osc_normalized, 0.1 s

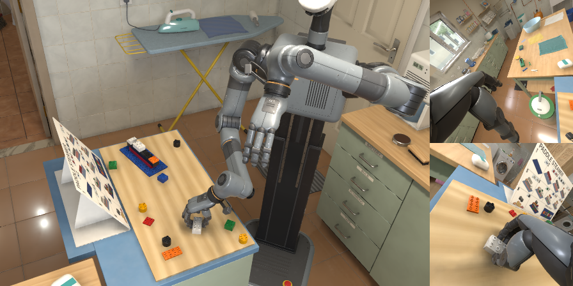R 476 -244 29, 1 0 -100, 31 -95 0, 28, tips 17 23 123, 25 67 124, 6 67 125, -13 40 66. L 593 -45 538, 0 0 -100, -100 0 0, 96, tips 17 13 122, 29 -106 123, 6 -107 125, -18 -107 121. Camera 1415 114 1191, -75 -25 -62, -35 93 5

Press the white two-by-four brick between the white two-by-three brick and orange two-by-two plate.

[0.000, 0.000, 0.000, 0.000, 0.000, 0.000, 0.77, 0.004, 0.025, -0.013, 0.000, -0.016, -0.007, 0.000, -0.016, -0.008, 0.000, 0.000, 0.000, 0.000, 0.000, 0.000, 0.000, 0.000, 0.000, -1.00, 0.000, 0.000, 0.000, 0.000, 0.000, 0.000, 0.000, 0.000, 0.000, 0.000, 0.000, 0.000]
